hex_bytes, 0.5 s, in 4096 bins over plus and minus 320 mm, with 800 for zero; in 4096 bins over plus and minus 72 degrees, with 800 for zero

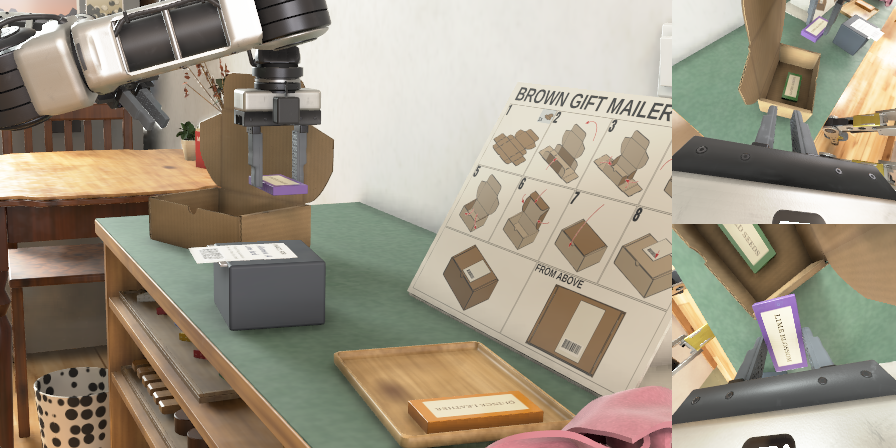R -78 215 1382, 0 100 -1, 92 0 39, 49. L -292 163 1632, 64 62 -46, -63 7 -78, 20. Base. Camera 340, 0 20 98, 100 -1 0

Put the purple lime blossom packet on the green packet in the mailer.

A9B79C86C8047FE5AF953800800800800800800D0B800800800
